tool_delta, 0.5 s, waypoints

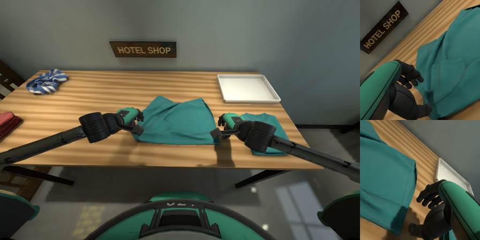R 185 446 277, -1 99 13, 1 -13 99, 46, tips 15 17 125, 21 77 125, 4 77 125, -13 78 122, -27 80 109. L -183 437 296, 2 99 14, -15 14 -98, 46, tips 15 -16 125, 21 -78 126, 4 -78 125, -13 -78 122, -28 -80 110. Base. Head 0 48. Camera 1323, 0 80 60, 100 0 0

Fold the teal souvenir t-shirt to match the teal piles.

R518532518512500500501t500500500i500500500m500500500r500500500l500500500 L565445519488502528501t500500500i500500500m500500500r500500500l500500500 B500500500
